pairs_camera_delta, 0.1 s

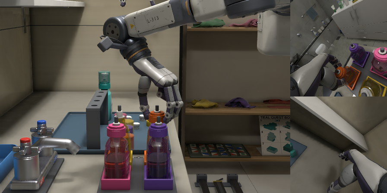R -28 -357 1735, 0 98 19, -99 -3 16, 96, tips 15 -12 123, 21 106 124, 4 106 125, -13 107 122, -28 104 102. L 30 44 1060, 0 98 19, -87 -9 49, 38, tips 15 -20 124, 24 -73 125, 7 -71 125, -10 -43 56, -22 -42 51. Base. Camera 377, 0 -98 -19

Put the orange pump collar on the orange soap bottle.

R: position x=+0 y=+0 z=+0 thumb thumb_x=+0 thumb_y=+0 thumb_z=+0 | L: position x=-1 y=-1 z=+0 rotation rx=+0.0 ry=-2.5 rz=-0.5 grip=+9 thumb thumb_x=+0 thumb_y=+5 thumb_z=+0 index index_x=+0 index_y=-4 index_z=+0 middle middle_x=+0 middle_y=-4 middle_z=+0 ring ring_x=+0 ring_y=+2 ring_z=+4 little little_x=+0 little_y=+1 little_z=+4 | base forward=+0 left=+0 turn_left=+0.0
